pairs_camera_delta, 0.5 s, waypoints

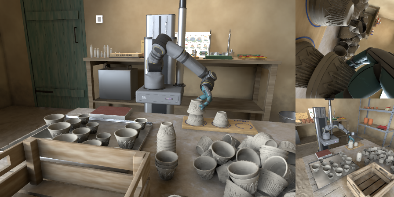R 240 32 980, -77 60 -22, 42 21 -89, 63, tips 13 0 105, 17 78 107, 4 73 106. Base. Camera 379, 0 -97 -25

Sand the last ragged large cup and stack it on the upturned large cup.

position x=+1 y=+38 z=+9 rotation rx=-0.4 ry=+0.0 rz=+0.0 grip=-14 thumb thumb_x=-1 thumb_y=+12 thumb_z=+1 index index_x=-1 index_y=-2 index_z=+0 middle middle_x=+0 middle_y=-5 middle_z=-1 | base forward=+0 left=+0 turn_left=+0.0
